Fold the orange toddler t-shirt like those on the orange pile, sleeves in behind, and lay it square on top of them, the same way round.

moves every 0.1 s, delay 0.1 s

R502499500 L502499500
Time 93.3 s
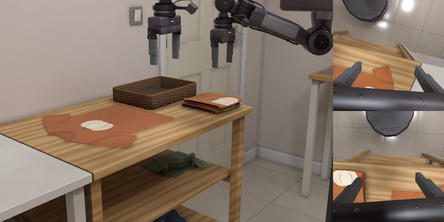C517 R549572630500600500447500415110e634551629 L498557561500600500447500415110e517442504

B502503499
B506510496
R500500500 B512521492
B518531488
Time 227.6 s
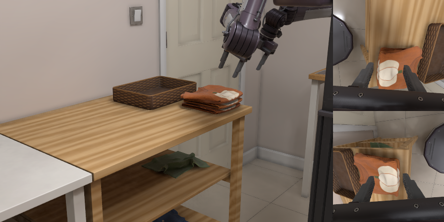C517 R589586698463591519570541442058e692527719 L558585661469591526430459559061e556542571

R497502501497505500500 L496502502501495497500
R495503503496506500500 L495503503501494496500
R495503504495507501500 L496504503502494495500e497498497
R495504505495508501500 L494504504502493495500e496497495
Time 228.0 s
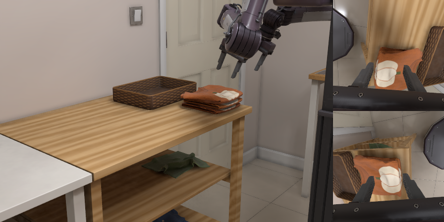C517 R587587699464592516565537433058e692533709 L556587662472593525423463552061e557542571

R494504505494508501500 L493504505502492495497e504500496
R494504506494509501500 L493505505503491494500
R494505507494510501500 L492505506503490493500
R492506508493510500500 L491505507503490493500
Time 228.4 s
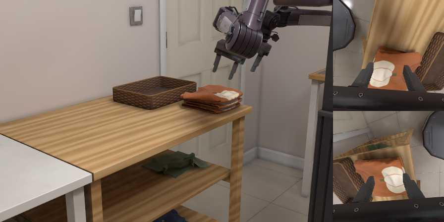C517 R584589702465593513554531422058e689539697 L552589665478594525413469539061e560543570

R492506508492511501500 L492506507503490493500
R492506507492512501500 L491506507503489492500
R491506508492512501500 L491506508503488491500
R490506509491512501500 L490506508503487492500
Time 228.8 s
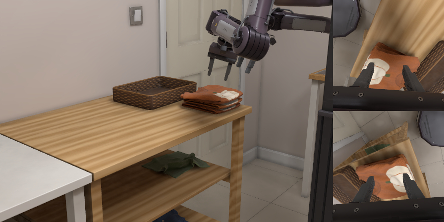C517 R580592706465594507539521410058e681546684 L548592669485595526405479522058e566546574

R490506510491513501500 L490507508503487492500
R490506510491514501500 L489507509503487491500
R489507510490514502500 L489507510504487490500
R489507510490514502500 L489507510504486491500
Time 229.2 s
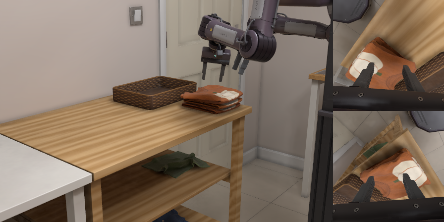C517 R574596710464593499519507402058e668549674 L543596673493595529400492502058e571548580

R490506510491514501500 L489507509504486491500
R490506510491513501500 L488506509504486491500
R489507510490514501500 L489506510503486491500
R489507510490514501500 L489506511503487491500
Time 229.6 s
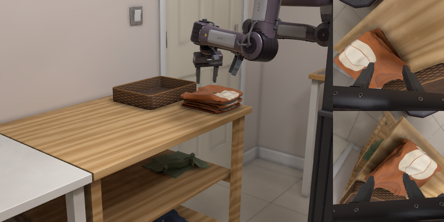C517 R569599715462592493498492400058e656550671 L538599677500594534402507480058e574549586

R489506510490514502497 L489507510504487491497
R489506510491514502500 L489507509504487491500
R490506509491513501500 L489506509503487491500
R491505509491512501500e484499508 L489505509503487491500
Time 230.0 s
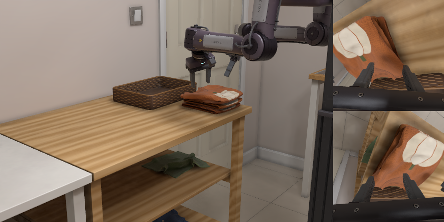C517 R564602719459590487477476405055e647549670 L532603682506592539410522462055e574550592

R490505509492512501500e489500512 L490505509503488492500
R491505510492512501500e491499511 L491506509503489492500
R492505509492512501500 L491505508503489493500
R492504508493511501500e492499510 L491504507503489493500
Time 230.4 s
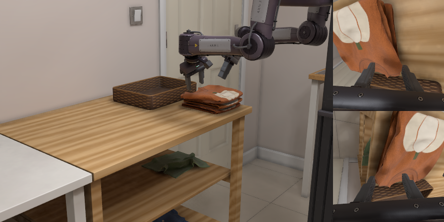C517 R559605723455588484461464415055e642549674 L527605686510589545422535448055e574550597

R492504507493510501500e495500513 L492504507503490493500
R493504507494509501500e495499511 L492504507502491494500
R494503507494508501500 L493504506502492495500
R495503506495507501500 L494503505502493495500
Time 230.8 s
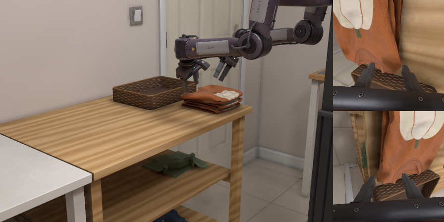C517 R556607727452586481450456426055e640549678 L523608689512586550434544439055e573549601

R495502504496507501500 L494502504502493496500
R496502503496506501500 L495502504502494496500
R497502503496505501500 L497502503501495497500
R498500502 L498500502501497498500
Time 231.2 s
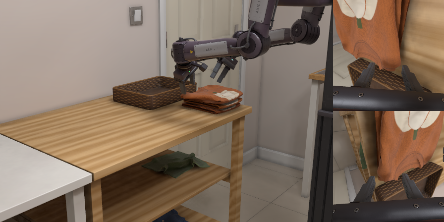C517 R553608729449584480444450434055e637548679 L521609691512584553443550435055e572549603

R500499500500501500500 L500499500
hold
hold
hold
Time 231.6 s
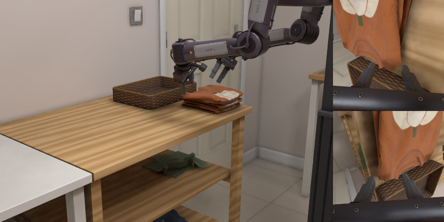C517 R553608729449584481444450434055e637548679 L521609691512583554444551435055e572549603

hold
R501500501
R501499501
hold
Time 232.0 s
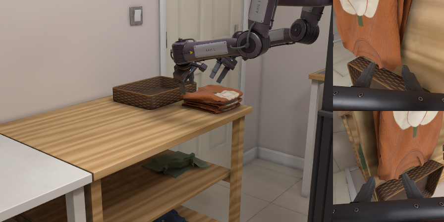C517 R553608729449584481444450434055e637548679 L521609691512583554444551435055e572549603

hold
hold
R500501499 L501502500
R500504499 L501504500
R500506499 L502506500
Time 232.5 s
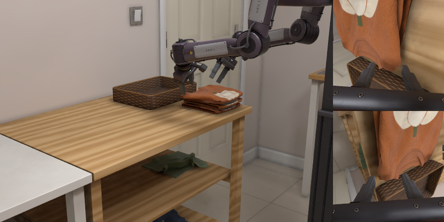C517 R553609729449584481444450434055e638548679 L521610691513583554444551434055e572549603

R500507498 L502507500
R500508497 L502508500
R500509498 L502509501
R500509498 L502509501
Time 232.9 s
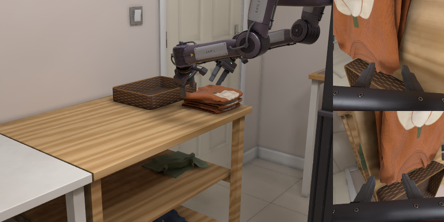C517 R553613729449584481444450434055e639548680 L521614692513583554444551435055e571549603

R500509498 L502509501
R500508498 L502509501
R499507498 L502508500
R499506499 L501506500
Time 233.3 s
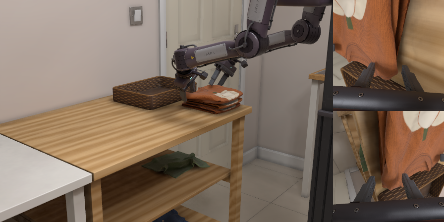C517 R552617728449584481444450434055e640549681 L522618693513583554444551434055e571549603

R500504499 L501504500
hold
R501500499
hold
hold
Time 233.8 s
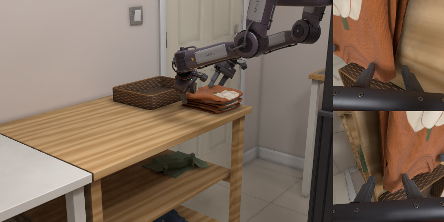C517 R552619728449584481444450434055e640549682 L522619693512583554444551435055e570549603

hold
hold
L501499500
hold
L501499500
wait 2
R500499498500500500494 L502499500500500500495
R499499498500500500490 L502499501500500500490
R499499498 L503499501
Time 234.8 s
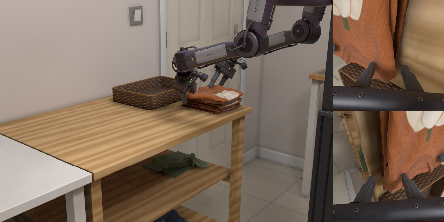C517 R552619728449584481444450434055e640549682 L522619693513583554444551434055e571549603

R499498498500500500486 L502498501500500501486
R499498497 L502498501
R499499497500500500494 L502498501500500500493
R499499497 L503499501
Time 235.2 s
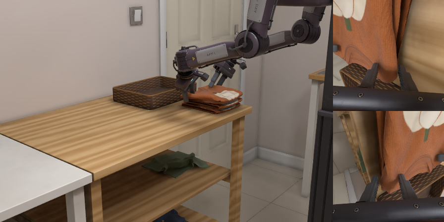C517 R551618727449584481443450434037e640548681 L523619694512584554443550434037e571549603

R499498498500500500494 L502499501500500500494
R500499498 L502498501
R499499498500500501497 L502498501500500500497
R499499497 L502499501
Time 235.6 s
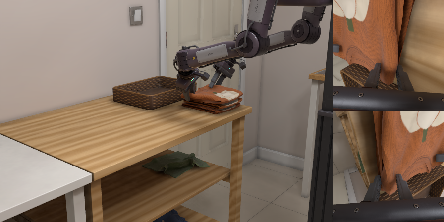C517 R550618726449584481443450434028e639548681 L524619695512584553444550434028e571549603

R500499497500500500495 L502499501500500500495
R499498497 L502498502
R499498498500500500496 L503498502500500500495
R499499498 L503498501
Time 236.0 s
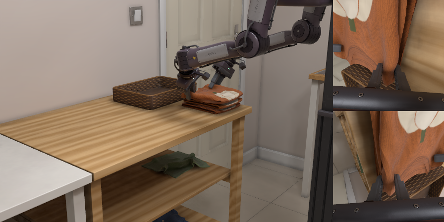C517 R550618725449584480444450434019e639548680 L524618696512584553444550434019e572549604

R499499498
L502499500
hold
L501499500
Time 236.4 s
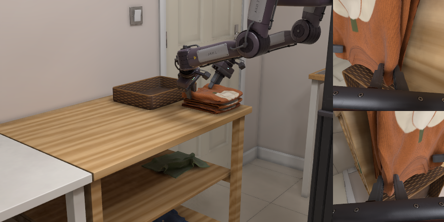C517 R549618725449584480444450434019e639548680 L525618696512584553444550434018e572549604

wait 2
R500499498 L501499500
R500499498500500500497 L502499501500500500497
R499499497 L503499501500500500496
R499499497500500500494 L503499501500500500505
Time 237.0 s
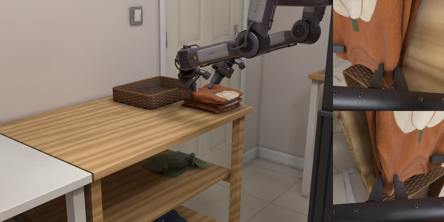C517 R549618724449584480444450434019e639548680 L525618697512584553444550434018e572549604

R499499497 L503499502
R498499497500500500497 L503498503500500500507
R498500497 L503498502
R498499497 L503499502
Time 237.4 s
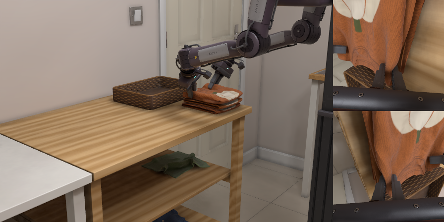C517 R548617723449584480444450434011e639548680 L526618698513584553444550434013e572549605

R499499497
R500499497 L502499501
hold
hold
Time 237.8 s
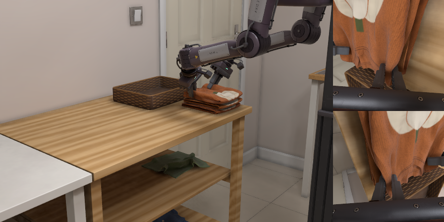C517 R547617722449584480444450434011e639548679 L527617699513584553444550434012e573549605

hold
hold
R500499500500500500504 L501500499500500500510
R501499500
R502499500500500500508 L500499498500500501506
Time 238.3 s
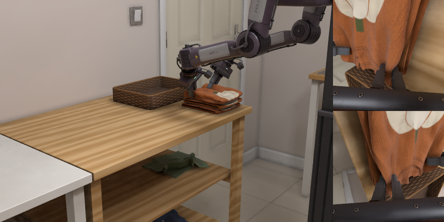C517 R547617722449584480443450434011e639548679 L527618698513584553444550434012e573549605

hold
R502499501500500500512 L500499498500500500510
R502499502 L499499498
R502499502500500500505 L498498498501500500506
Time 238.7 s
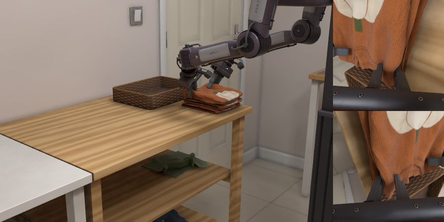C517 R548617723449584480443450434023e639548679 L526617698512584553443550434021e573549604

R503498502 L498498497
R504497502500500500506 L499498496500500500506
R504497502 L499497496
R503497502501500501507 L498497496500500500506
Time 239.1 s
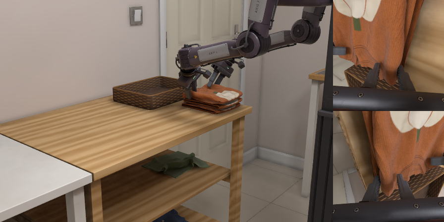C517 R549617724449584480443450434034e639548680 L525617697512584553443550434034e572549604

R503497503 L497497496
R505496503500500500500 L497496496
R505494504 L496494495
R505493505500500500504 L496492494500500500504
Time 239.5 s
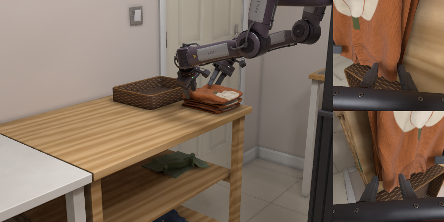C517 R550615726449584481444450434041e639548680 L524615695512584553444550434040e572549603

R506491505 L496491494
R506490505 L496491494
R506489505 L496489493
R506488504500500500505 L496488493500500501505
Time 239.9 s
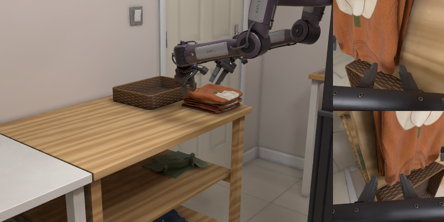C517 R553611729449584481444450434045e638548679 L521611692512584554443550435044e572549603

R506489504500501501500 L497489493501499501500
R506489503501501501500 L498489493501499501503
R508488502 L499488493
R508488502501500501505e502500502 L499488493501499500500
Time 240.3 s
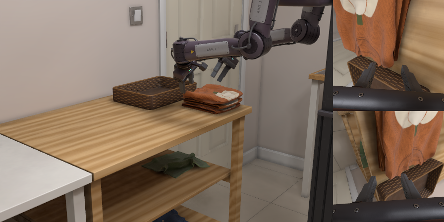C517 R555606730448583482443450434050e638548678 L520606689510583554444550434052e574549602

R507488502e504501504 L500488493
R507489501500501501500e502500502 L500488493501500501505
R507489501500501501500 L500489493
R507490500501500501504 L500490492500499501500
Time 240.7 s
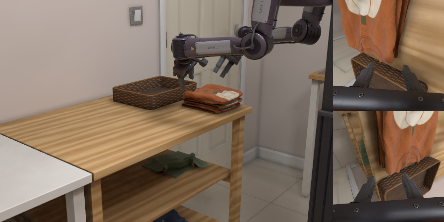C517 R558601731446583483444450434055e639548678 L520601686509583556443550435057e575549602

R507491500e500500502 L500490493
R506492500500501500500e501500503 L501491495
R505492500e499500502 L501492496501500500500
R504494500 L501494497501500500503
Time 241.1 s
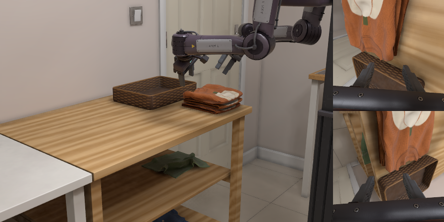C517 R561598732446583484443450435059e639548678 L520597684508583556444550434057e577550602

hold
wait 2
L501499499
R501499499
hold
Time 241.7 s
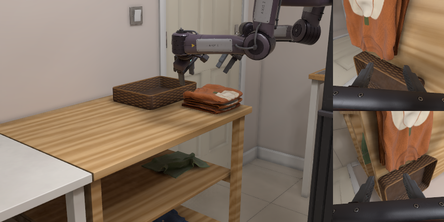C517 R561597732446582484443450435059e638548678 L520597684508582556444550434060e577550602

hold
R503497499501500501504 L501497497501499501503
R506495499501501502508e508502500 L501495494501499502506
R509493499502501502500e512502501 L502493492501499502500
R511492499502502502512e513502500 L503492490502499502511
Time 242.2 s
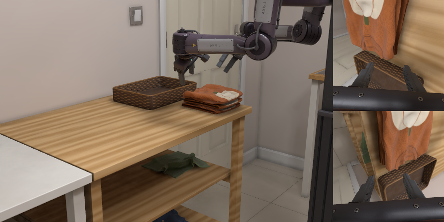C517 R562596732444582486444450434066e642549677 L520596682506582557444550434060e579550600

R511491499502502502500e515502500 L502491489503498502500
R512490500502502503507e518502501 L502490488502498503508
R513489500502502503500e521502500 L502489487502498503500
R514489499503502503506e523502499 L502489486503498503507
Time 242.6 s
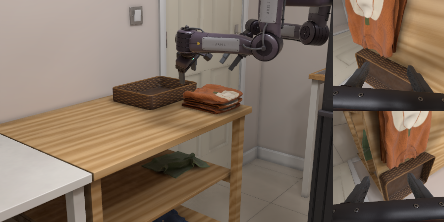C517 R567592732441580490443450435079e650550676 L521591677501580560443550434078e584550596

R515488499503502503500e525501499 L503489486503498503500
R515488499503502503507e526499499 L503488485503497503506e510499484
R515488499503503504500e527498498 L502487485503497503500e509498482
R515487499503503504506e527497498 L502488484503498503507e508498481
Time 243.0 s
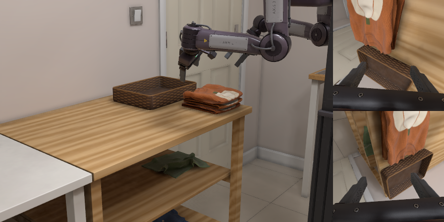C517 R574587732437578496443450434092e662550675 L522587671495578563444550434091e590550590

R515487499503502503500e526496499 L502488485503498503500e509497482
R514489499503502503505e526495499 L502488486503498503505e508497481
R514490499502502503500e527494499 L502489487503498503500e509496484
R513490499502502503505e525494500 L502490488502498503504
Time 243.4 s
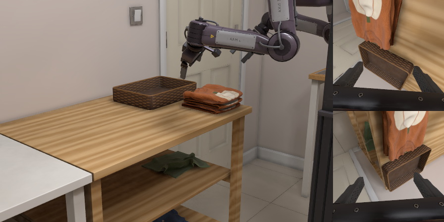C517 R580582732433574501443450434103e674548675 L522581665489574566443550435103e594548582

R511490500502502503500e518495496 L502491489502498503500
R510492500502502503500 L502492490502498502503
R508493499 L502493492502499501500
R506494498501501501500 L501495493501499501500
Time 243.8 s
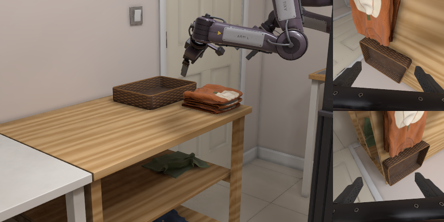C517 R585578732430571506443450434108e680546672 L523578660485572568444550434110e598547579

R504497499 L500497496501499501500
L501499498
hold
hold
